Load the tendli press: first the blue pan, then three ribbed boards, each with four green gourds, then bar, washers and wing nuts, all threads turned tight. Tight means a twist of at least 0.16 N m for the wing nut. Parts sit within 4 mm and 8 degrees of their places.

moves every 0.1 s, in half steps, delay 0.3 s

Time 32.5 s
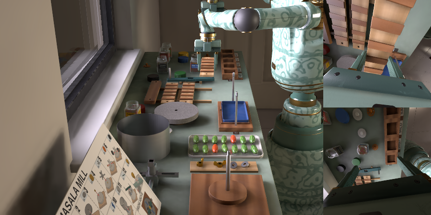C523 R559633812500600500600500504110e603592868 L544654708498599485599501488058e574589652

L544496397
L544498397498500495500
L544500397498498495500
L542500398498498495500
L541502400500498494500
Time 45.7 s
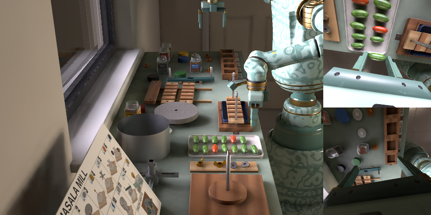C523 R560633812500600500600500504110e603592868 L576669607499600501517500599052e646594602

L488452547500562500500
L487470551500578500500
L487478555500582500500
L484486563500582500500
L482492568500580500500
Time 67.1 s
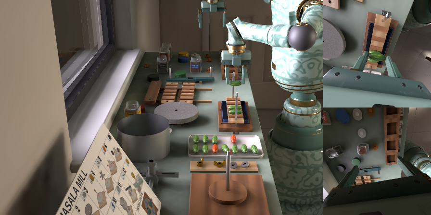C523 R560633812500600500600500504110e603592868 L567659666501600499600499491051e612595610

L501526498
hold
hold
hold
hold
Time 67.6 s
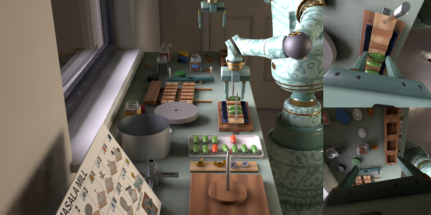C523 R559633812500600500600500504110e603592868 L567674668500600499600499491051e610603611

L500512500498498499500
L500524500
L500528500
L500524500499500502500
hold
hold
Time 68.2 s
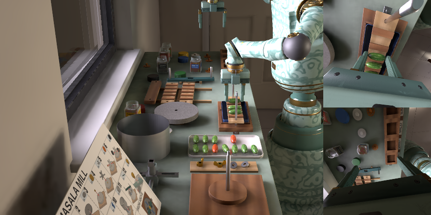C523 R560633812500600500600500504110e603592868 L567677668501600498600499492051e610604612

hold
L500500500500500500510
hold
hold
hold
hold
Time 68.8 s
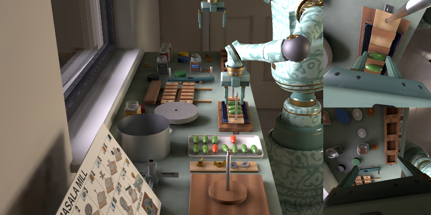C523 R560633812500600500600500504110e603592868 L567680668500600498600500492056e609605612

hold
L502480501
L502458501
L500430496
L497410490
L490402475500496500500
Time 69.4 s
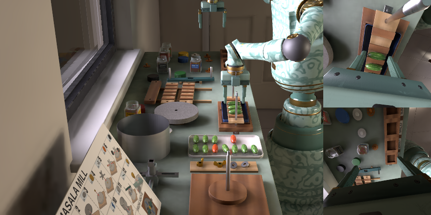C523 R559633812500600500600500504110e603592868 L567677668500600498600500492061e609605612

L484408459500488500500
L477428444501464498500
L471450431501440498500
L463472417500426500500
L460484405500424500500
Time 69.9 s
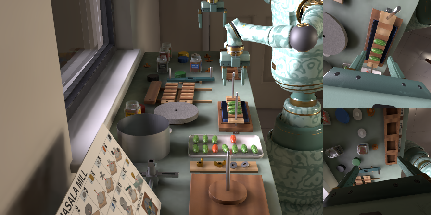C523 R560633812500600500600500504110e603592868 L564655661499600498600501499061e613596609

L459494401500428500500
L457498400500428500500
L457502400499428502500e500492500
L457506402499426502500
L460518409499426502500
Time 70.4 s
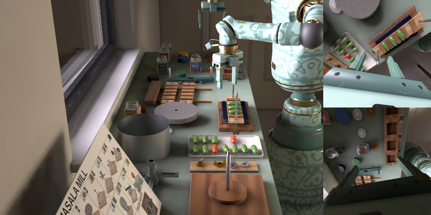C523 R560633812500600500600500504110e603592868 L556649641501600499584500554061e619592607

L465536420499428502500
L470558433499448502500
L475578448499472502500
L485596466
L492600482
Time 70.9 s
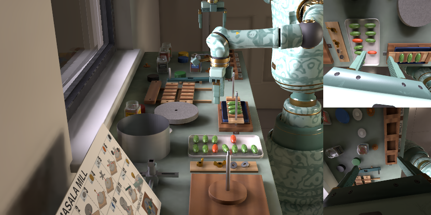C523 R560633812500600500600500504110e603592868 L544654615501600500527500596061e617592607

L498582495
L500558500
L501530503
L502510501500500500500
L499500502
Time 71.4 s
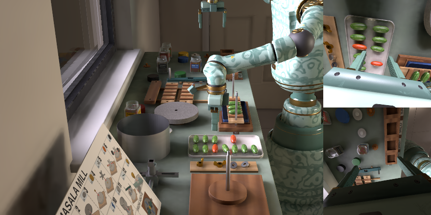C523 R559633812500600500600500504110e603592868 L542675608500600500520500598061e612600610

hold
L499502502
L501514503
L500528504
L501540503
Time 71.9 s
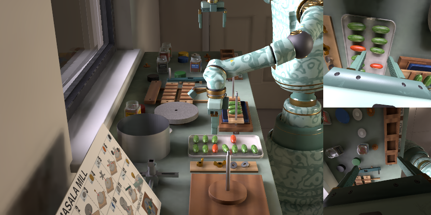C523 R559633812500600500600500504110e603592868 L542679608500600500520500598061e611602611

L499540502
L499534502
L500522500
L502512501
hold
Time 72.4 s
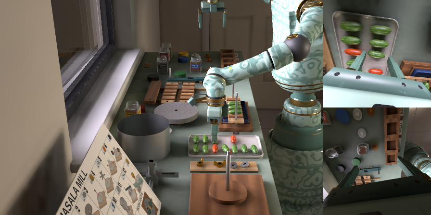C523 R559633812500600500600500504110e603592868 L541687609500600500520500598061e609605612

hold
L500498500500500500497
hold
L500498500499500502497
hold
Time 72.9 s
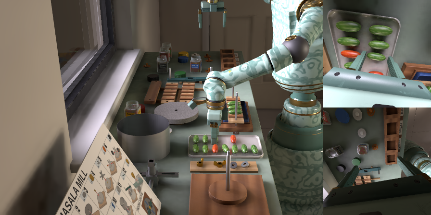C523 R560633812500600500600500504110e603592868 L542690609500600500521500598061e609606613

L500500500500500500497
hold
L502500501500500500497
hold
hold
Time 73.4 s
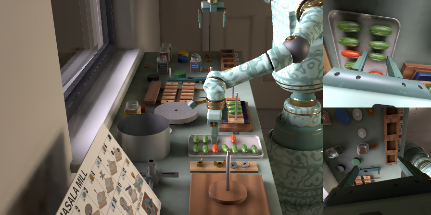C523 R560633812500600500600500504110e603592868 L541690609500600500521500598054e609606613

hold
L501500498500500500497
Le496494500
L500500500
hold
hold
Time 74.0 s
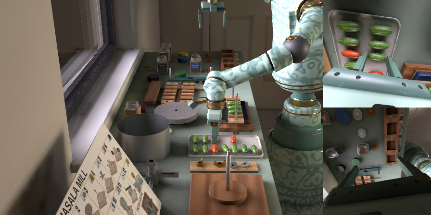C523 R560633812500600500600500504110e603592868 L542690609500600500520500598052e609606613

L500480500
L502454501
L502422501
L503400503
L508390514
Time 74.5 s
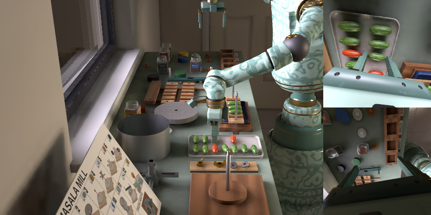C523 R559633812500600500600500504110e603592868 L541687609500600500520500598051e609605613

L513390528500504500500
L522406549502524501500
L529428569504548501500
L536456589504564501500
L541476604504572501500
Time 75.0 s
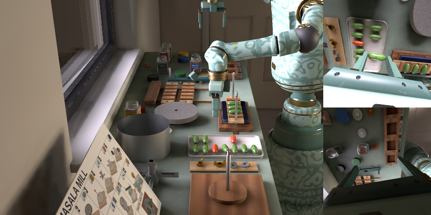C523 R559633812500600500600500504110e603592868 L543661613499600499523501597051e615596608

L541490610504572501500e505494498
L543498611504570501500e497494501
L545500612506568502500
L547500612506568502500
L547502612506568502500
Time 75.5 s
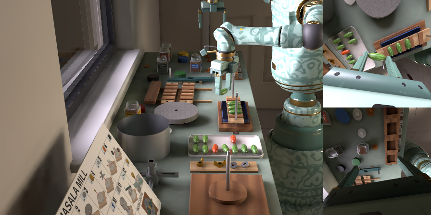C523 R560633812500600500600500504110e603592868 L552653638498600503573499569051e620593606

L545504612506568502500
L541516606506570502500
L537536594504566501500
L526568566504542501500
L514590535
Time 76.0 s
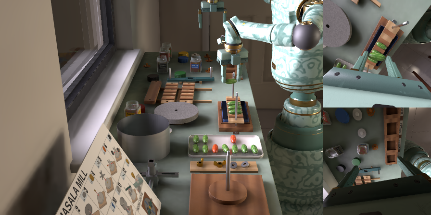C523 R560633812500600500600500504110e603591868 L564654666499600508599500515051e615594608

L508582514
L503560503
L500530500
hold
L501500498500500500500
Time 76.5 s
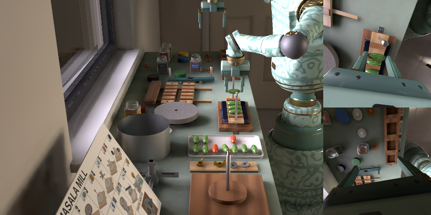C523 R559633812500600500600500504110e603591868 L568672678501599510599500490051e608603613

hold
L500502500
L500512500
L500522500499498497500
L501526498
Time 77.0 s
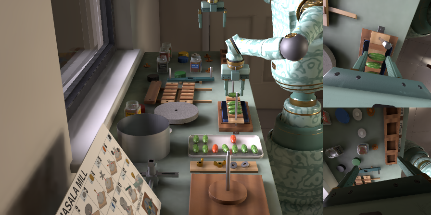C523 R560633812500600500600500504110e603591868 L568674678501599510599500490051e608604613

L501522498
L500512500
hold
hold
hold
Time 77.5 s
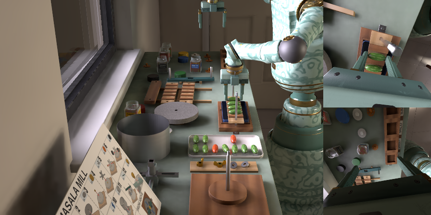C523 R559633812500600500600500504110e603591868 L568680678502599510600499491051e607607614

L503500499500500500510
hold
hold
L500498500
hold
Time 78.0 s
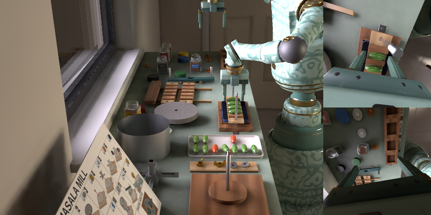C523 R560633812500600500600500504110e603591868 L568680678502599510600499491061e607607614

hold
hold
hold
L502480501
L502458501
L500428500e501460492
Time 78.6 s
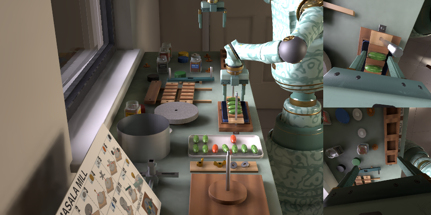C523 R560633812500600500600500504110e603591868 L568680678502599510600499491061e607607614

L497408503
L487396512
L476398523500500500509
L457414539496502500500
L439436552489502500500
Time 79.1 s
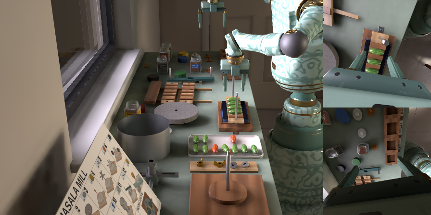C523 R560633812500600500600500504110e603591868 L568666678502599510600499491061e607600613

L424460563487502501500
L418480567487500501500
L417492571487500501500
L417500571488500504500
L415506570488502504500
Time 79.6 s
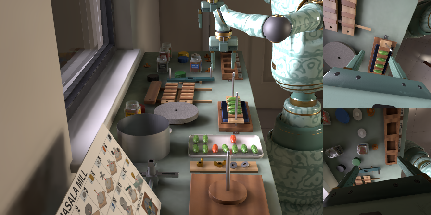C523 R559633812500600500600500504110e603591868 L555647689501600504599499490070e592590624

L418514569488502504500
L422534564488502504500
L431556557488500504500
L450580541
L467592526
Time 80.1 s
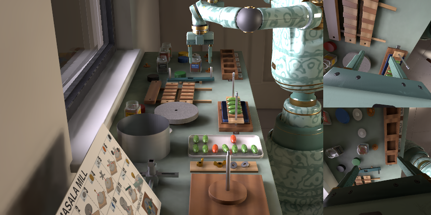C523 R560633812500600500600500504110e603591868 L535646705501600493599499489070e574588651

L482582512
L494558504
L500530500
L501512498
hold
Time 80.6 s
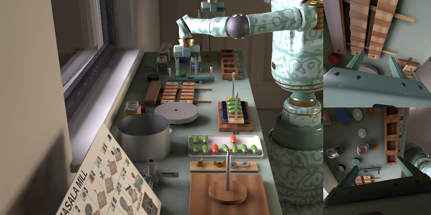C523 R559633812500600500600500504110e603591868 L521665717500599486599499489070e570600671

hold
hold
hold
L501516498
L501536498
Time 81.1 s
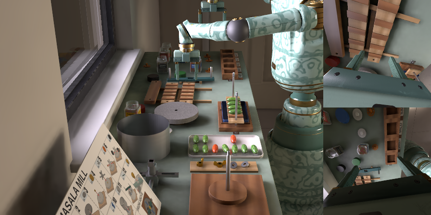C523 R559633812500600500600500504110e603591868 L521669717499599486599500489070e570602671

L501558498497502501500
L500570496
L501566496
L501552498
L500540500
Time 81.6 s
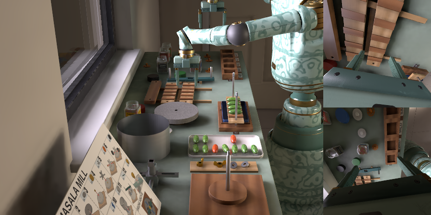C523 R559633812500600500600500504110e603591868 L521676716498599485599500488070e570606672

L500530500
L502516501
hold
hold
hold
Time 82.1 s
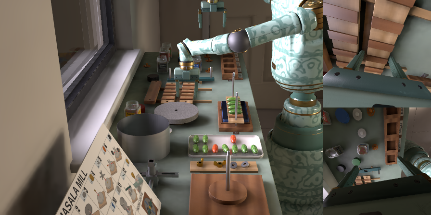C523 R559633812500600500600500504110e603591868 L521690716498599485599500488070e572614675

L500500500500500500460
L500500500500500500460
L500498500500500500460
L500498500500500500490
L500498500500500500490
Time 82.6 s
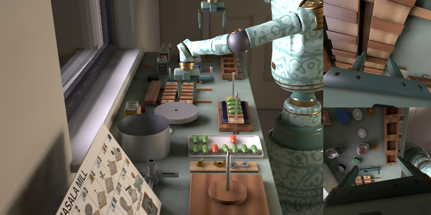C523 R560633812500600500600500504110e603591868 L521690716498599485599500488057e572615676

L502498501500500500490
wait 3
L501480498
L501456498e492470486
L500426500e488450480
L502404501
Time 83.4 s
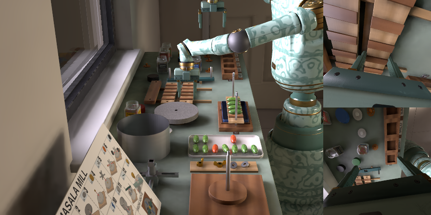C523 R559633812500600500600500504110e603591868 L521690716498599485599500488058e572615676

L503390499
L504384495
L515388484
L525396469
L540416447499500497500
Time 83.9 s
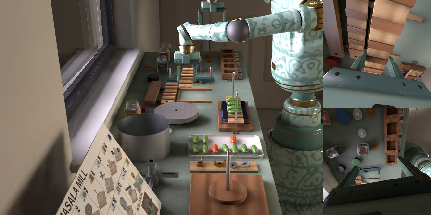C523 R559633812500600500600500504110e603592868 L521668716498599485599501488058e570603671

L552436428
L560462416500498496500
L565480409498498493500
L568494406
L568498406498498495500
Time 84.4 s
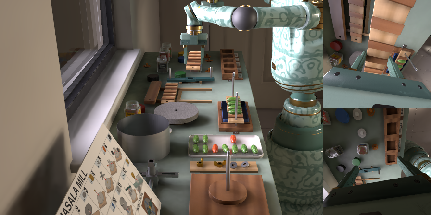C523 R559633812500600500600500504110e603592868 L530646704498599485599500488058e573588656

L568500406
L568500406500498496500
L568500406500498496500
L568502406498498495500
L567508410498498495500
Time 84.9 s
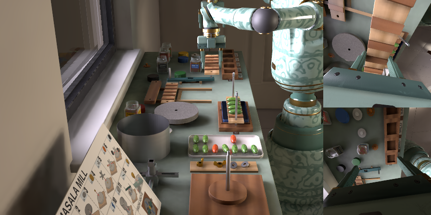C523 R559633812500600500600500504110e603592868 L547645680502599484599497489058e586585631

L562514417498498495500
L546522436
L528526461
L514518482
hold
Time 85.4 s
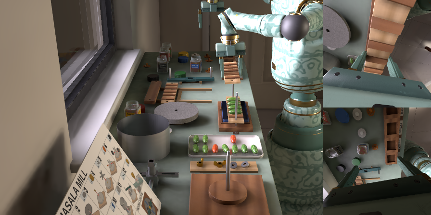C523 R560633812500600500600500504110e603592868 L563647657505598483599493491058e607587613

hold
hold
L500502496504502500500
L498504493507502498500
L500510494
L501514496
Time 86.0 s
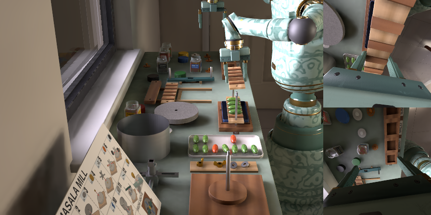C523 R560633812500600500600500504110e603592868 L566650654506598483599493491058e612589610

L501518498
L500516500
hold
L500502500
hold
